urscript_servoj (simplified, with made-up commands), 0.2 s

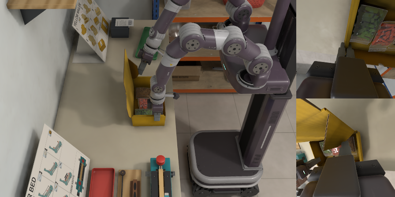R joints -13 34 37 81 79 10 -59, 545 -40 139, 39 26 -88, -2 -96 -29, 0. L joints 2 51 19 91 -1 19 -1, 466 202 64, 0 1 -100, -1 -100 -1, 8. Torso joints 785. Base. Camera 532 1272 1344, -1 -68 -73, -100 2 0
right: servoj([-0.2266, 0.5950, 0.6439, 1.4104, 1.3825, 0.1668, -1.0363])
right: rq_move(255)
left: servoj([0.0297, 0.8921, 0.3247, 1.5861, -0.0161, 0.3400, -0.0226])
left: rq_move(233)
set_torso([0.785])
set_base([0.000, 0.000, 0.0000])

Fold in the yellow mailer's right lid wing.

right: servoj([-0.1938, 0.4352, 0.8465, 1.3951, 1.4514, 0.1664, -1.1471])
left: servoj([0.0337, 0.9015, 0.3261, 1.5806, 0.0090, 0.3411, -0.0675])
left: rq_move(153)
set_base([0.000, 0.000, 0.0001])
